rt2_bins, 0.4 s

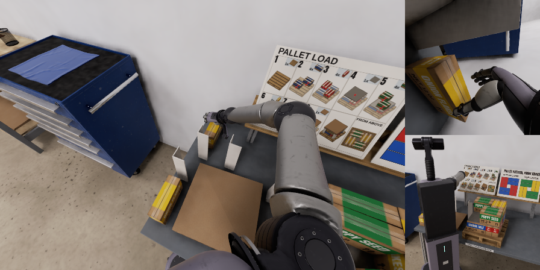R 624 -310 137, 31 -34 -89, 72 69 -1, 74, tips 12 -4 105, 18 82 105, 4 83 105, -11 83 102. Base. Head -23 53. Camera 120 -31 788, 56 -23 -80, -39 -92 0

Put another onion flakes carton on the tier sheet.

0 128 128 114 130 127 128 19 128 128 128 128 128 128 128 128 128 128 128 128 128 128 128 128 128
